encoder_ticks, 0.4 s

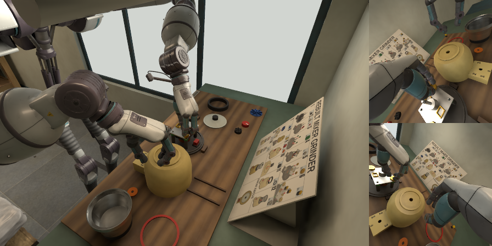R joints 66 46 -40 104 59 -75 10, 745 -216 196, 0 1 -100, 86 51 1, 27, tips 22 34 153, 33 82 155, 9 82 155. L joints 117 33 -118 104 58 -41 58, 723 8 128, 0 1 -100, -85 53 1, 6, tips 21 -45 153, 34 -71 155, 9 -71 155. Torso joints 517. Base. Camera 1026 -507 629, -40 67 -62, 87 50 -2
2797,2575,1593,3235,2725,1197,2163,27,22,34,153,33,82,155,9,82,155,3378,2426,705,3236,2712,1584,2704,6,21,-45,153,34,-71,155,9,-71,155,517,0,0,2048

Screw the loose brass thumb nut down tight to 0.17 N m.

2798,2577,1595,3236,2726,1196,2163,28,22,34,153,33,81,154,9,82,155,3297,2384,820,3258,2596,1223,3122,8,22,-45,153,34,-71,154,9,-75,156,517,0,0,2048
